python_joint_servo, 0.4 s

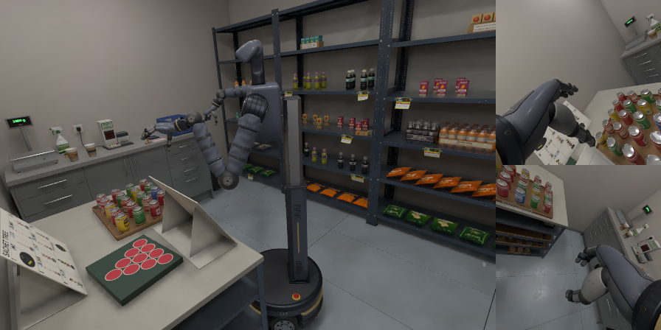R joints 65 103 -67 117 94 -50 0, 423 -450 333, 0 0 -100, 97 26 0, 62, tips 15 9 124, 24 85 125, 6 85 125, -10 40 66, -21 39 60. L joints 22 15 -3 137 7 -86 13, 539 226 398, 57 0 -82, -82 0 -57, 96, tips 15 12 123, 21 -106 124, 4 -106 125, -13 -107 122, -28 -104 102. Torso joints 874. Base. Camera 15 1407 694, 9 -93 -34, -99 -6 -9
right.servo_j([1.140, 1.800, -1.165, 2.045, 1.645, -0.872, 0.005])
right.gripper.move(0.062)
right.move_thumb(0.015, 0.009, 0.124)
right.move_index(0.024, 0.085, 0.125)
right.move_middle(0.006, 0.085, 0.125)
right.move_ring(-0.010, 0.040, 0.066)
right.move_little(-0.021, 0.039, 0.060)
left.servo_j([0.385, 0.258, -0.054, 2.395, 0.124, -1.503, 0.227])
left.gripper.move(0.096)
left.move_thumb(0.015, 0.012, 0.123)
left.move_index(0.021, -0.106, 0.124)
left.move_middle(0.004, -0.106, 0.125)
left.move_ring(-0.013, -0.107, 0.122)
left.move_little(-0.028, -0.104, 0.102)
torso.move(0.874)
base.move(0.000, 0.000, 0.000)

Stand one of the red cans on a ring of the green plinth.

right.servo_j([1.141, 1.809, -1.167, 2.052, 1.648, -0.867, 0.003])
right.gripper.move(0.061)
right.move_thumb(0.015, 0.008, 0.124)
left.servo_j([0.383, 0.258, -0.054, 2.401, 0.122, -1.506, 0.228])
base.move(0.071, 0.006, 0.182)
